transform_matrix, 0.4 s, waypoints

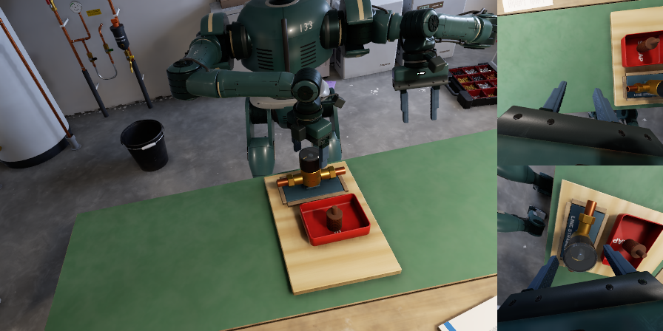R 433 39 142, 0 0 -100, 78 63 0, 85. L 419 303 226, 33 6 -94, -12 -99 -11, 50. Base. Camera 1154 -6 777, -73 -12 -67, -4 99 -14
right matrix: -0.628 0.778 -0.003 0.433 0.778 0.628 0.003 0.039 0.004 -0.001 -1.000 0.142; gripper: 0.085
left matrix: 0.936 -0.120 0.332 0.419 -0.148 -0.987 0.061 0.303 0.320 -0.106 -0.941 0.226; gripper: 0.050
base: 0.000 0.000 0.000

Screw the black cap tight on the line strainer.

right matrix: -0.697 0.713 0.070 0.418 0.717 0.697 0.035 0.004 -0.024 0.075 -0.997 0.202
